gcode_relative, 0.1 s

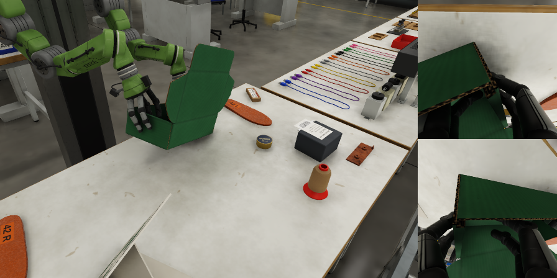R 580 -24 147, 45 12 -89, -54 82 -16, 58, tips 19 -59 145, 18 15 144, -18 14 144, -18 -66 144. L 537 195 35, 47 -4 -88, 1 100 -3, 17, tips 19 7 147, 18 -26 145, -18 -15 144, -18 21 151. Base. Camera 1258 -469 663, -55 58 -60, 71 70 3

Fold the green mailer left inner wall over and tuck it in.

T1 G91 G1 X-2.6 Y-5.8 Z-8.4 A1.5 B0.0 C-2.7 S41.8
T2 G91 G1 X0.0 Y0.0 Z0.0 A0.0 B0.0 C0.0 S2.2
